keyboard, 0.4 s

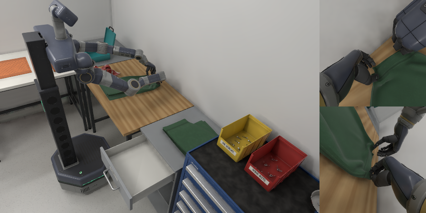R 70 1022 1553, 28 90 33, -46 -18 87, 0, tips 15 49 120, 22 59 126, 5 49 122, -13 50 122, -28 52 109. L -6 1003 1661, -3 100 2, -87 -1 -49, 30, tips 15 -24 125, 21 -70 125, 4 -70 125, -12 -70 122, -28 -72 110. Base. Camera 1857, 5 63 77, 100 -8 0

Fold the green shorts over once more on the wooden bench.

L> a2 f24 w2
